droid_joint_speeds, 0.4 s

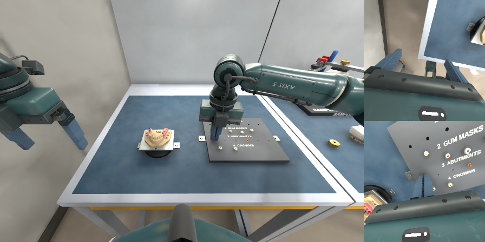R joints 94 34 -86 106 -84 95 -99, 424 -105 29, -1 0 -100, -14 -99 0, 3. L joints -7 125 26 128 -53 81 -134, 311 277 124, 0 0 -100, 0 -100 0, 110. Torso joints 273. Base. Head 0 40. Camera 114 0 351, 77 0 -64, 0 -100 0

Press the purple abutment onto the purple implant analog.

[0.21, -0.22, 0.06, -0.17, 0.21, 0.11, 0.09, 1.00, 0.00, 0.00, 0.00, 0.00, 0.00, 0.00, 0.00, 0.00, -0.001, 0.000, 0.000, 0.000, 0.00, 0.00]
